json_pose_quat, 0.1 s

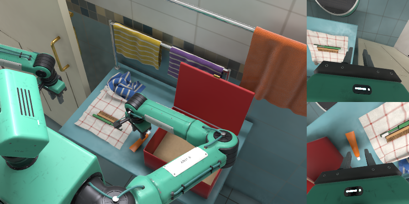R 486 -27 65, -1 1 -100, 28 96 1, 42. L 398 321 164, -1 1 -100, -1 100 1, 33. Base. Camera -87 -480 1328, 48 31 -82, 53 -85 -1
{"right": {"position": [0.486, -0.027, 0.065], "rotation": [0.003, -0.144, -0.990, -0.006], "gripper": 0.042}, "left": {"position": [0.398, 0.321, 0.164], "rotation": [0.006, 0.003, -1.000, -0.003], "gripper": 0.033}, "base": [0.000, 0.000, 0.000]}

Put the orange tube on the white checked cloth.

{"right": {"position": [0.486, -0.034, 0.060], "rotation": [0.002, -0.099, -0.995, -0.004]}}
